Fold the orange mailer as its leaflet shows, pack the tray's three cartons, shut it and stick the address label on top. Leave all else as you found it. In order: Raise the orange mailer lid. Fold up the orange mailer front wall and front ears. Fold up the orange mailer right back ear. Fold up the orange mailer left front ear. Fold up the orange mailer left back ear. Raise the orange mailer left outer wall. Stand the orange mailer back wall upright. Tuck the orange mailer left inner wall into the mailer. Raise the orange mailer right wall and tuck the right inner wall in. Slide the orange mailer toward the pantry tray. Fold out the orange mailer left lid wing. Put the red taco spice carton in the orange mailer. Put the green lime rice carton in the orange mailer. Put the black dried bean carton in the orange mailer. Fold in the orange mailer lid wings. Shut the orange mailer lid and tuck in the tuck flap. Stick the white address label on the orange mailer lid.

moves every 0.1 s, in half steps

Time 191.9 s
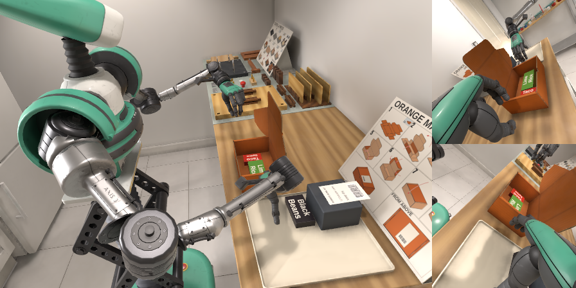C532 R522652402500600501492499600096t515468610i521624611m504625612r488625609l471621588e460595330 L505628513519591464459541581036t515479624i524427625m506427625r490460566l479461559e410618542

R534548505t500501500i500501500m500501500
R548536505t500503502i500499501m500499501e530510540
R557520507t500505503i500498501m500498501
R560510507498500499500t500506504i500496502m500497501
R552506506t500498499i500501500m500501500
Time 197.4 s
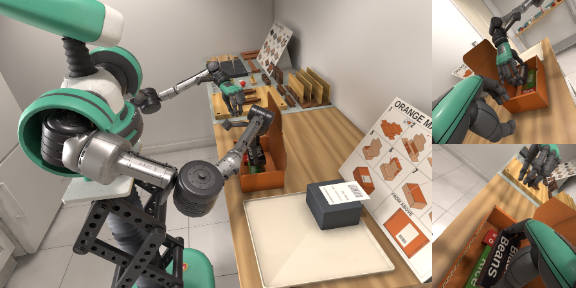C532 R516646460500600500495500600096t515483620i521605624m504604625r488603622l470622587e478598365 L505628513519591464459541581036t515479624i524427625m506427625r490460566l479461559e410618542

R501550498
R501534498
R501526498
R500512500
hold
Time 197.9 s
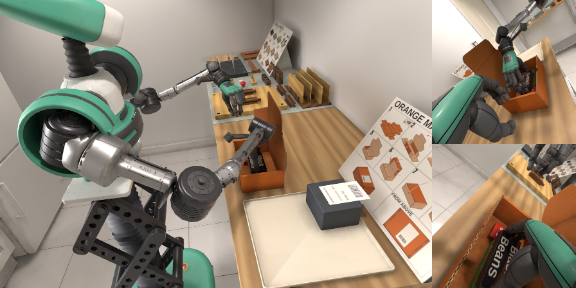C532 R517654460500600500495500600096t515483620i521605624m504604625r488603622l470622587e477601366 L505628513519591464459541581036t515479624i524427625m506427625r490460566l479461559e410618542

hold
hold
Rt500505501i500495502r500499500 Lt500498500i500502500m500502500
Rt500502500i500498500m500499500 Lt500496500i500504500m500504500
Rt500499500i500501500m500501500r500501500 Li500504500
Rt500498499i500501500m500501500r500501500l500501498 Lt500501500i500499500m500499500
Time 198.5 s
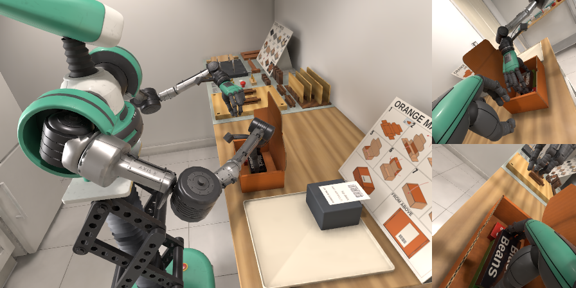C532 R517655460500600500495500600096t515483620i521606624m504604625r488604622l470622587e477601366 L505628513519591464459541581030t515475624i524430625m506430625r490460566l479461559e410618542

Rt500498499i500502500m500502500r500502500l499502497 Lt500493498i499503499m500503499r500500499l500500499
Rt500498498i500502499m500503499r500502499l499503496 Lt500499500i500502500m500502500r501500500l500500501
Rt500496497i500507496m500507496r500507497 Lt500495500i500503500l500500499
Rt500490495i500512492m500512493r500511494 Lt501486497i499507499m500506498r500499498l500500498
Rt501492496m500512493 Lt500501501i500500501m500500501r500500501l501500500
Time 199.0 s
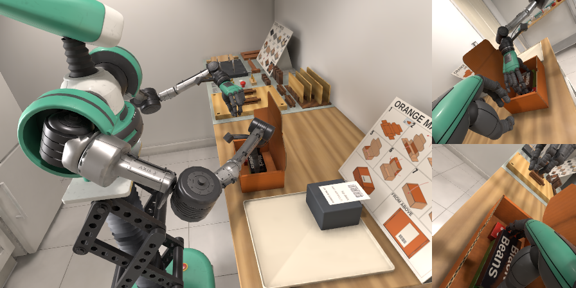C532 R517655460500600500495500600096t515476617i521613620m504612622r488611619l469625583e477601366 L505628513519591464459541581021t515469623i524434625m506433624r490460565l479461559e410618542

Rt499497498r500509494 Lt500497500i500502500m500503500r499500500
Rt500502500i500502499 Lt499509502i501497501m500497502r500500501l500500502
R500496500
R500492500 L500500497502502501500
R498474499l500499501 L501502488506506502500i500499500
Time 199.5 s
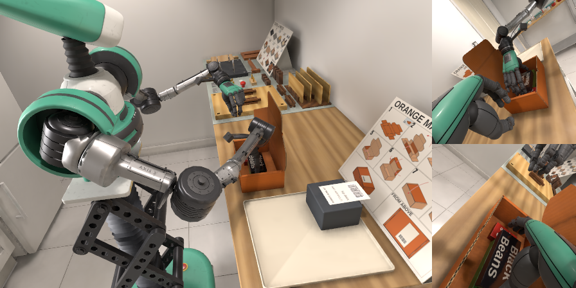C532 R517654460500600500495500600096t515474615i521620616m504620617r488620613l469625583e477601366 L505628513519591464459541582025t515473624i524433625m506433626r490460566l478461560e410618542

R498456496l501498503 L504504478512512504500
R498432493l501497504e512470484 L506508465516518505500
R499420484503502500500l501497504e512466474 L509510454521522505500
R499426454506504499500l501496504 L509512450522524507500
R498444424507508500500l501496504 L509512450525524506500
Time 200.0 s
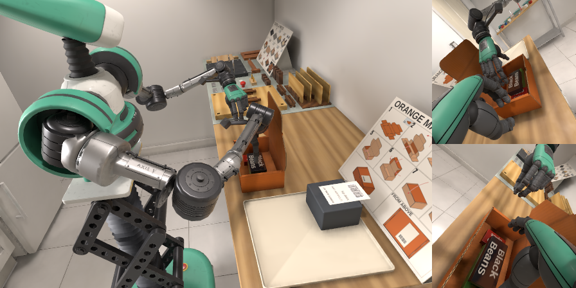C532 R516640458500600501496499600096t515474615i521620616m504620617r488620613l470622587e478595359 L506630505511596474469528591026t515474624i524433625m506433626r490460566l478461560e419615543

R499464400510512500500l501496504 L508512449525524506500
R499480393512512501500l501497503 L508514449525524506500
R500490396512510501500 L508520449524524508500
R499490407510510503500 L507532453522524507500
R499492427509508502500e458486439 L505556466515516503500
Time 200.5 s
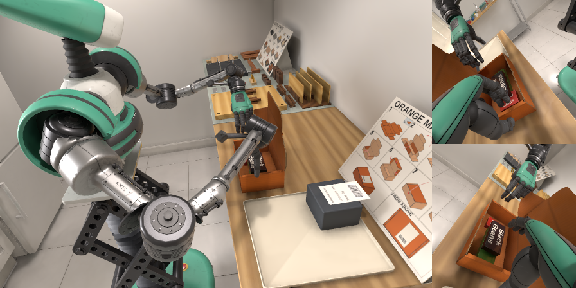C532 R516633433502599511505489599096t515475615i521620616m504620617r488620613l472617592e466594336 L508635493501600495489506599026t515474624i524433625m506432626r490460566l478461560e432613538

R500494446504506501500 L502576484509508502500
R500496470 L500574497
L498560499
R500500500500500500500 L499544502
L499534502
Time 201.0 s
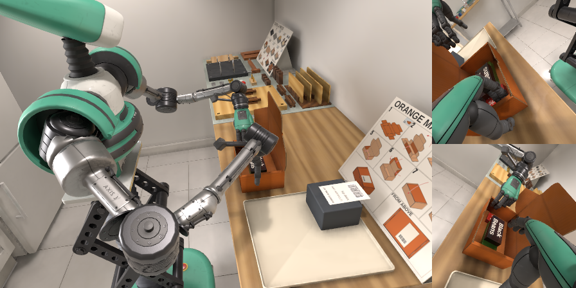C532 R515631424502599514509486599096t515475615i521620616m504620617r488620613l472617592e462592330 L508651490500600500494500600026t515474624i524433625m506432626r490460566l478461560e431617535

L500524503
L499524504r500500502
L498528506
L498530506
hold
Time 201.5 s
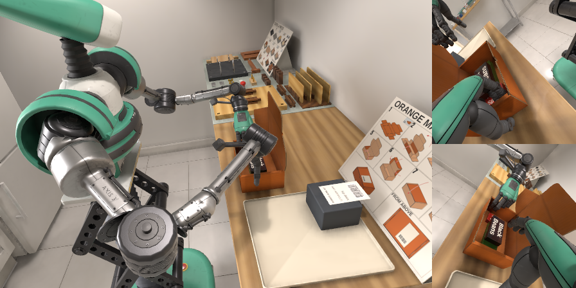C532 R515631423502599514509486599096t515475615i521620616m504620617r488620613l472617592e462592330 L509653490503600499495501600026t515474624i524433625m506432626r490459562l478461560e431617535

Lr500501506
L497528508501500508500
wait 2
Lr499500507
hold
R506502505 Lr500500508
R508502506
Lr500499508
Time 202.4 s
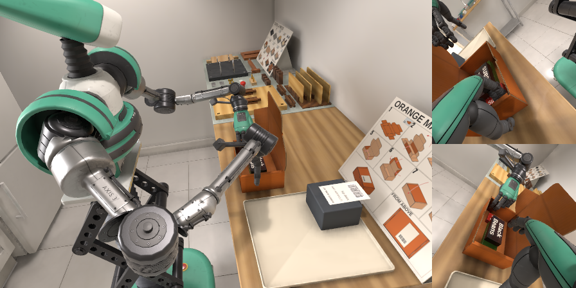C532 R515632424502599514509486599096t515475615i521620616m504620617r488620613l472617592e462592331 L509653490504600499495501600026t515474624i524433625m506432626r490461564l478461560e430617535

hold
Lr499498508
hold
hold
Rt500502502i501497502m500499501r500496502
Rt501505504i502493505m501495503r499473505l500487509 Lr500499508
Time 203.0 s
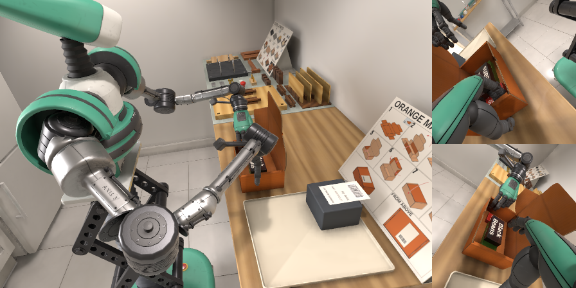C532 R515631424502599514509486599096t515475615i521619616m504620617r488620613l472617592e462592331 L509653490504600499495502600026t515474624i524433625m506432626r490460565l478461560e430617535

Rt500510506i503488507m502490506r501432488l503452513
Rt501511506i502488507m502488507r502429463l507427490
Rt502508504i501492504r503451450l507438461 Lr500498507
Rl504470458
Rt499502501l501495474
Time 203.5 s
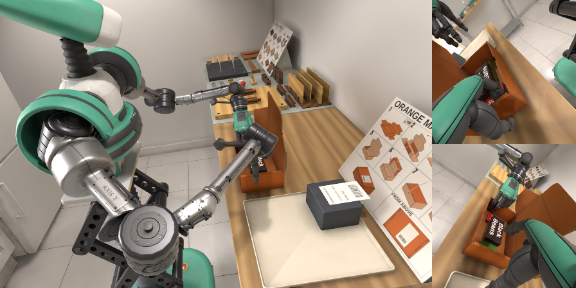C532 R515631424502599514509486599096t517487623i524606624m506607625r490540571l479539569e462592331 L508653490504600499495502600026t515474624i524433625m506432626r490461566l478461560e430617536

Rr500500495 Lr500498507
Rr500500498l501500496
Rl500500498
R507504498502502501500t499504501i500494501m500495500
R513506485510504500500t499509501i500488501m500490500
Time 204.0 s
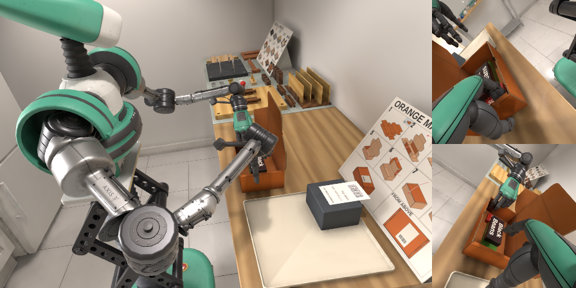C532 R515632424502599514509486599096t515488623i524604625m506606625r490540566l479539560e462592330 L508653490504600498495502600026t515474624i524433625m506432626r490460566l478461560e430617536

R519510467517508497500t500511501i500486500m500487500 Lr500498506
R525516449525512496500t500513500i500490500m500487500
R529518440530516497500t500508501i500498500m500496500r500500499l501500499
R533520435532516496500t500501500i500499500m500499500l501500500
R535520436534516495500t500501500m500498500
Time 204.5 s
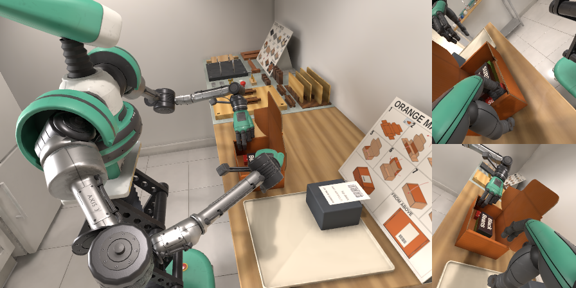C532 R520634414507594532517467593073t515503625i523591625m506592625r490540566l479539560e451594322 L508653490504600498495502600026t515474624i524433625m506432626r491460566l478461560e430617536

R540522442532518494500 Lr499499506
R548522458532520494500t500502500
R563522485530520492500e495542521
R578522508530520490500e512554541
R587522524528520488500
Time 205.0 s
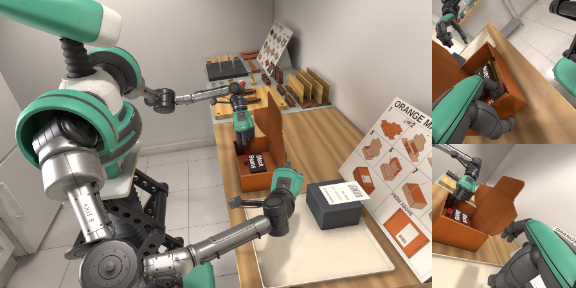C532 R534638404522579557528439574071t515504625i523590625m506590625r490540566l479539560e446603324 L508653490504600499495502600026t515474624i524433625m506432626r490460566l478461560e430617536

R577522534527522490500
R551520552523524489500
R523518567520526490500
R503514567514524491500 Lr500499506
R491510553509518494500
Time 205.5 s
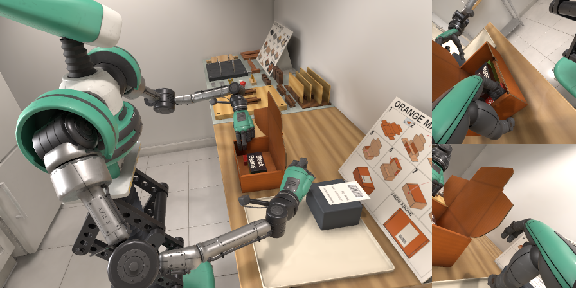C532 R545642417541565564535424554071t515504625i523590625m506590625r490540566l479539560e445619338 L508653490504600498495502600026t515474624i524433625m506432626r490460566l478461560e430617536

R479506525e474516498
R468502499e468502479
R458502486500500500500e461496469 Lr499500506
R451498489e457496471
R449492502e460494473
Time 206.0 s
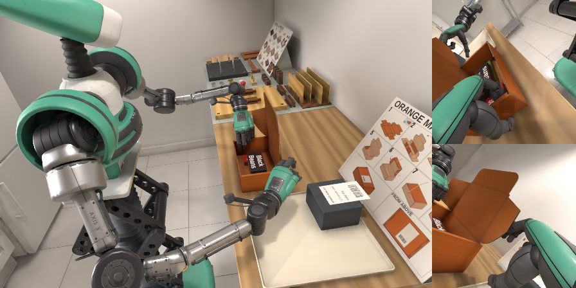C532 R537642418545563564536422551071t515504625i523590625m506589625r490540566l479539560e436620334 L509653490504600499495502600026t515474624i524433625m506432626r490460565l478461560e430617536

R451486516e468492476
R458484531i501500500e480492483 Lr500499507
R466486540e490496490
R477490545i502501500e501498498
R483494547e509502504 Lr501499507
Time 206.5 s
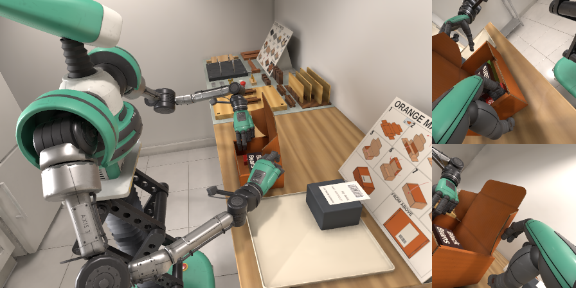C532 R525639424545563563536422551069t515504625i522586625m506589625r490540566l479539560e432619330 L509653490504600499495502600026t515474624i524433625m506432626r490461565l478461560e430617536

R492496541i503504500e512502507
R495500531
R489500515i502504500
R481502499i501504500
R473502483 Lr499499506
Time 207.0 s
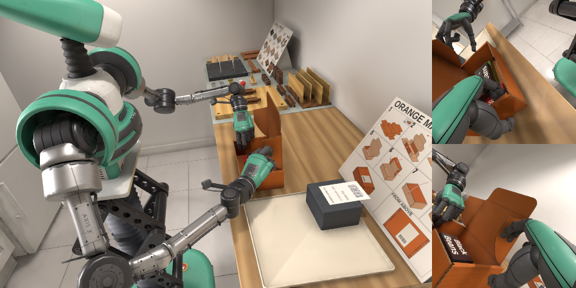C532 R522638430545563564536422551070t515504625i525589625m506589625r490540566l479539560e432619330 L508653490504600499495502600026t515474624i524433625m506432626r491461566l478461560e430617536

R467500474
R464500468
R467500471 Lr499498506
R483502483i499499500
Ri499498500
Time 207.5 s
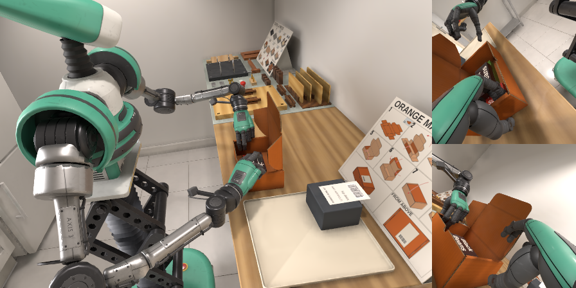C532 R512637423545563564536422551072t515504625i525591625m506589625r490540566l479539560e421617326 L509653490504600499495502600026t515474624i524433625m506432626r490460565l478461560e430617536

R506502502
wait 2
Lr500499506
R504502501
hold
R504504501 Lr500499507
hold
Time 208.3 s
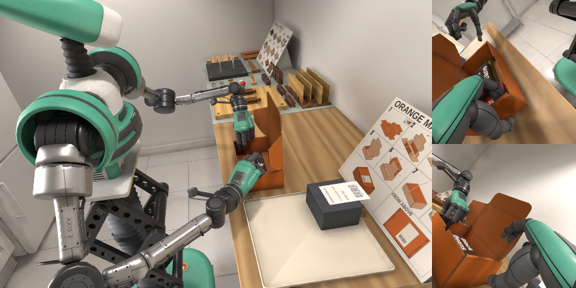C532 R512638423544563564536422551071t515504625i524590625m506589625r490540566l479539560e421617326 L509653490504600499495502600026t515474624i524433625m506432626r490460565l478461560e430617535

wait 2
Lr500499506
Re489512512
Re479524522
R504502501e473532530
Re472534534
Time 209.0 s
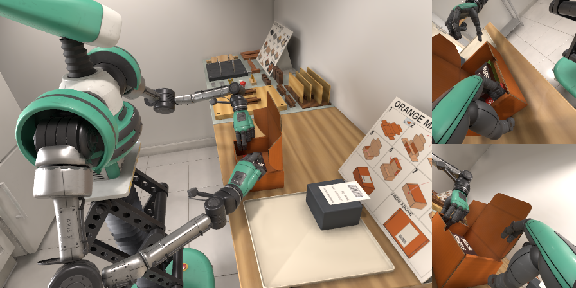C532 R512638423545563564536422551071t515504625i524590625m506589625r490540566l479539560e418621330 L508653490504600499495502600026t515474624i524433625m506432626r490460565l478461560e430617535

Re470536540
Re469538549
R505498506498504503500t500494500i500505500m500506500e482524531 L498526503t500505500i500495500m500495500
R505484514492510507500t500489500i500511500m500511500e513486482 L498518503t500509500i500491500m500491500
R502470521490512510500t500485498i500514499m500516500e537464453 L498508503r500499506
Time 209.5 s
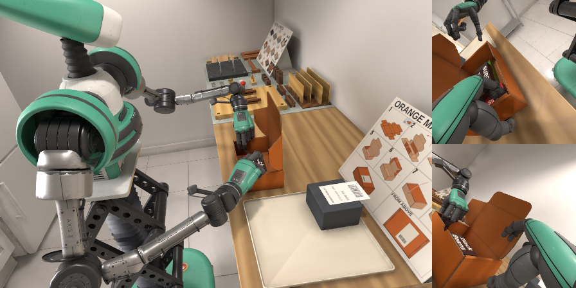C532 R513636424545565561539424552082t515498625i524595626m506595625r490540566l479539560e414627336 L508653490504600499495501600034t515478624i524428625m506428626r490460566l478461560e430617536

R501462523491512508500e530474470 L498502503
R501464523494510508500i500505499e503514520 L499496502
R499464522493512510500e486542557 L499490502
R499464522491514513500t500499500e484554580 L500482500r500499503
R499450529487520515500 L500462500r500500497
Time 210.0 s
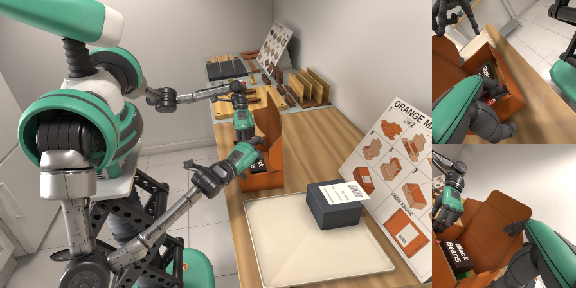C532 R512628429545573552550432553096t515488623i524606624m506606625r490540566l479539560e415630342 L508651491500600500495500600044t515483624i524424625m506424626r490459572l478461560e431616536

R500434537484524518500 L502440504500498500500r500501495
R501426543480528520500 L501422516497490500500
R500424544480528520500e589516602 L503414530496480499500r500500498
R501424546480528520500e618490576 L502430544494470498500r500500499
R502428544484530515500e627470556 L502452551491466498500
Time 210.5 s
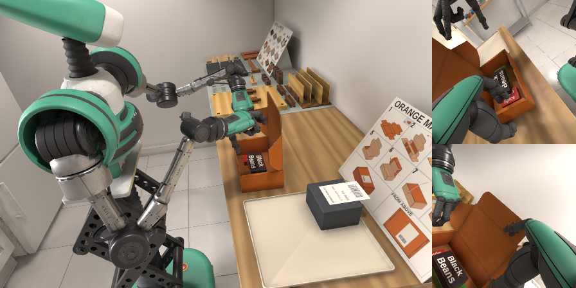C532 R513610439541586530572449548096t515488623i524605624m506606625r490540566l479539560e432637368 L509633496501600498482503598044t515483624i524424625m506424626r490460567l478461560e431612540

R507442545492532501500e600468539 L503462554490464497500
R511464543498530486500e561476522 L504464555490462497500
R514480538505526476500e530486502 L505464554491462496500
R516490532507522470500e517490490 L510464547492462494500
R516496529508520469500e512492487 L525464526495462494500
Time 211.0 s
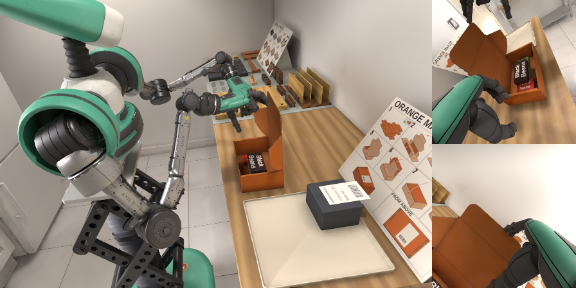C532 R516600449556581518576441529096t515488623i524605624m506606625r490540566l479539560e448632373 L510623509507599490452512587044t515483624i524424625m506424626r490460567l478461560e422610546

R518498530509520467500e511492495 L543464502496462492500
R519496531509520467500e505498511 L563462479500464490500
R519498531509520467500e497504525 L569464466502464487500
R518496530510522470500e495506534 L569466464502466487500
R519498531508520469500 L562470466502470487500
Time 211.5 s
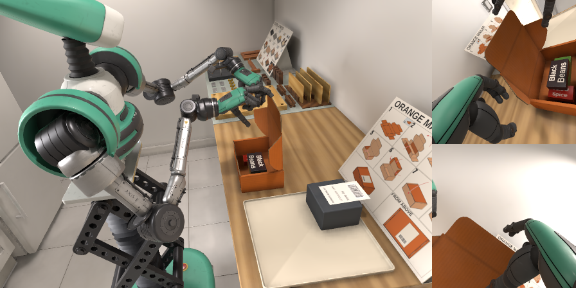C532 R521599455577563512562422513096t515488623i524605624m506606625r490540566l479539560e449631376 L523615506517598492430518569044t515483624i524424625m506424626r490460567l478461560e429610543

R530502530508518466500 L550474472503476490500
R544508528508514466500 L537482477500482493500
R555514520505508469500 L521490488
R558518513503502475500
R551518508503500480500 L500500500501500498500
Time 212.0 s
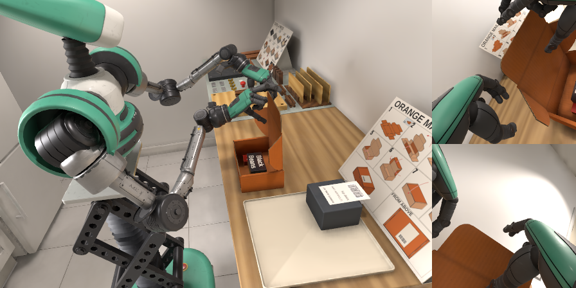C532 R532600462592539505539408502096t515488623i524605624m506606625r490540566l479539560e452629382 L533610501524597495421522557044t515483624i524424625m506424626r490460567l478461560e435610540

R538514506501500486500
R519508504500500493500 L498500499
hold
hold
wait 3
R497498498 L497500500
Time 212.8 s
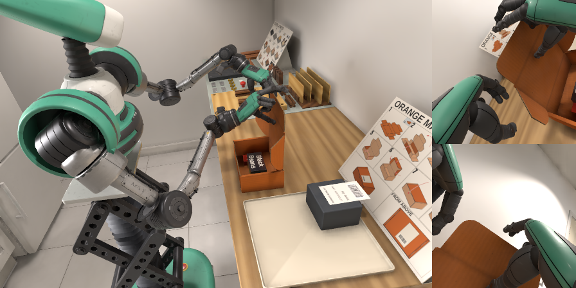C532 R539602463595531505531405501096t515488623i524605624m506606625r490540566l479539560e454628382 L533610501524597496421522557044t515483624i524424625m506424626r490460567l478461560e435610540

R495496496
R497498498
hold
hold
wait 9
R500506500t500505501i500497501m500498500
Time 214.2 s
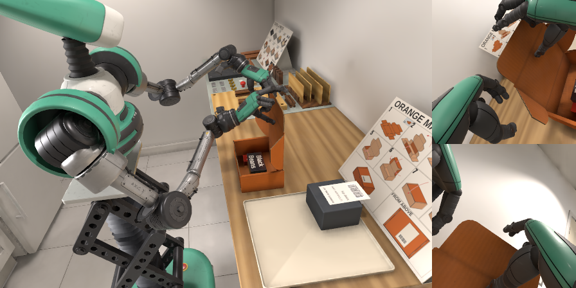C532 R538602462595531505531405501096t515488623i524605624m506606625r490540566l479539560e454628382 L533610501524597496421522557044t515483624i524424625m506424626r490460567l478461560e434610540

R497516500t500512501i500491501m500493500
R487524501t500516501i500486501m500488500
R478526499500502503500t500514501i500488500m500488500
R465522497501502506500t500513500i500490499m500488500
R455516497498500509500t500513500i500489500m500488500
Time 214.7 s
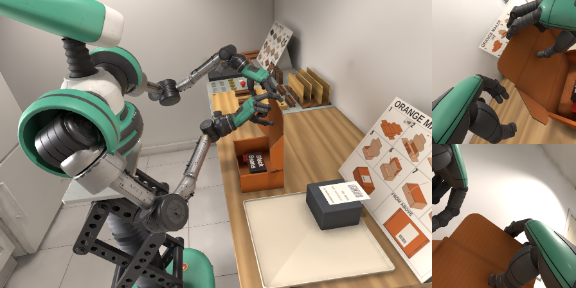C532 R534607462594533504533406501071t515506625i524592625m506592625r490540566l479539560e451630381 L533610501524597496421522557044t515483624i524424625m506424626r490460567l478461560e434610540

R450514498499500512500t500511500i500501500m500488500e478512489
R450516498498500516500t500504500m500488500
R452518497499500519500t500503500m500501500
R454518498497500520500t500498500i499496501m500499500
R454520498497500520500t501508499i499491501m500494499l500500499
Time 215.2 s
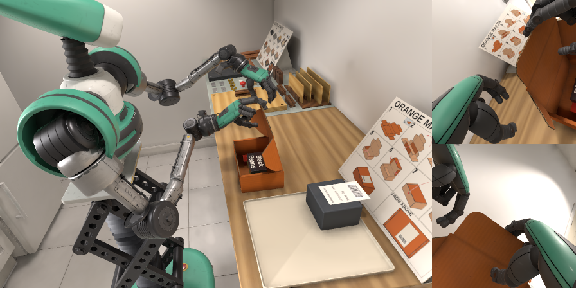C532 R521610462590544505544410501062t515515624i524596624m506587625r490540566l479539560e444634380 L533610501525597496421522557044t515483624i524424625m506424626r490460567l478461560e434610540

R457520498497500520500t502522496i499482501m500485498r500500497l500500497
R461522499497500520500t503535490i499476500m500480496
R467524498497500520500t502530489i499479499m500484496r500500497l501500497
R470528498497500520500t498483503i500494500m500500501r500500502l500500502
R473536500497500520500i501500500m500501502r500500502l500500502
